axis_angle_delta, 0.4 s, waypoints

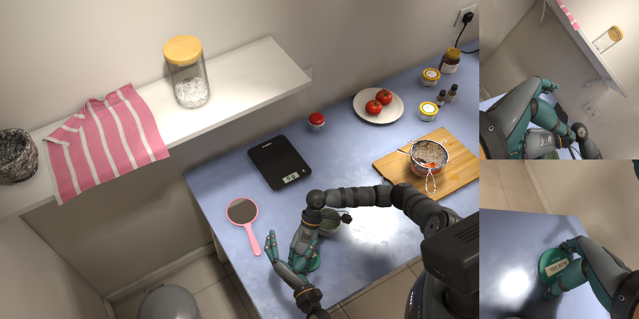R 383 -202 14, 0 1 -100, 8 100 1, 96, tips 15 -12 123, 21 106 124, 4 107 125, -13 107 122, -28 104 102. L 424 -141 254, 3 -100 0, -100 -3 1, 96, tips 15 12 123, 21 -106 124, 4 -106 125, -13 -107 122, -28 -104 102. Camera 336 375 1351, 23 -54 -81, -95 -29 -7

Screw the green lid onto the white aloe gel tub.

right position: 0.0 0.0 0.0; rotation: -0.69 0.09 -0.72 0.6; gripper: 8.1; thumb: 0.0 1.3 0.1; index: 0.0 -1.2 0.1; middle: 0.0 -1.3 0.0; ring: 0.0 -1.3 0.0; little: 0.0 -0.9 0.4
left position: 0.0 0.0 0.0
